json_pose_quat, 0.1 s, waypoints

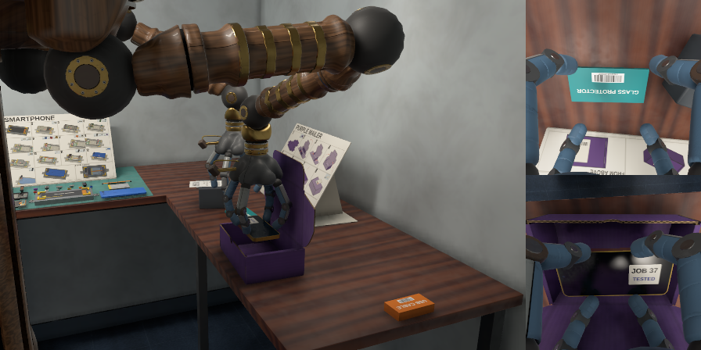R 541 3 111, 0 -1 -100, 87 50 -1, 83, tips 0 -51 177, 50 -8 177, -7 51 177, -52 8 177. L 671 307 116, 0 0 -100, -60 80 0, 123, tips 0 72 179, 71 0 179, 0 -71 179, -71 0 179. Base. Camera -121 -951 538, 56 79 -25, 81 -58 1
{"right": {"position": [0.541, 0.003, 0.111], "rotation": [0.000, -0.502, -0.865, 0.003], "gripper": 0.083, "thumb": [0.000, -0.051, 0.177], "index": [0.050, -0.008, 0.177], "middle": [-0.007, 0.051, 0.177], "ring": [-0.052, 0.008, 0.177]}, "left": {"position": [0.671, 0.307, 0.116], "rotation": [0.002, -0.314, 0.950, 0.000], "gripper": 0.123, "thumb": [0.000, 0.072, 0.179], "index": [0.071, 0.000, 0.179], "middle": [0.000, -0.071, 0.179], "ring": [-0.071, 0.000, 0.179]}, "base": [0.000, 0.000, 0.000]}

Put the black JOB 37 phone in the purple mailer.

{"right": {"position": [0.549, -0.003, 0.071], "rotation": [0.000, -0.508, -0.861, 0.002], "gripper": 0.069, "thumb": [0.000, -0.045, 0.176], "index": [0.042, 0.000, 0.174], "middle": [0.000, 0.043, 0.175], "ring": [-0.043, 0.000, 0.175]}, "left": {"position": [0.672, 0.307, 0.116], "rotation": [0.001, -0.315, 0.949, -0.002], "index": [0.072, 0.000, 0.179], "middle": [0.000, -0.072, 0.179], "ring": [-0.072, 0.000, 0.179]}}
